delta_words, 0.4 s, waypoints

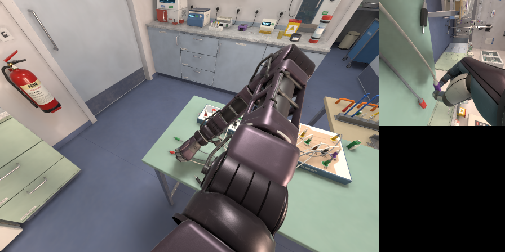R -45 518 306, -65 71 28, -40 0 -92, 2, tips 13 29 103, 13 50 105, 5 37 56, -8 35 50, -18 34 45. Base. Head -56 48. Camera 1412, 0 74 67, 100 0 0

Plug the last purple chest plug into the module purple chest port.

R right 7 up 12 away 10 tipnear 1 cw 2 tipright 1 close 2t500508498i501492498m500500499r499500499l500500499 B500500500
